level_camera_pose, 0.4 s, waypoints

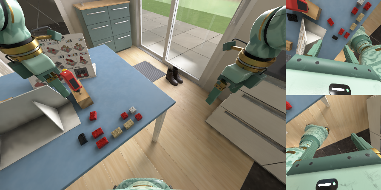R 279 287 242, 0 100 0, 91 0 42, 110. L -280 257 246, 0 100 1, 82 0 -57, 70. Base. Head 0 50. Camera 550, 0 77 64, 100 0 0
R570572310500600500591500542110 L430564311500600501582500443070 B500500500 E500500

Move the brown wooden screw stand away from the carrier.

done
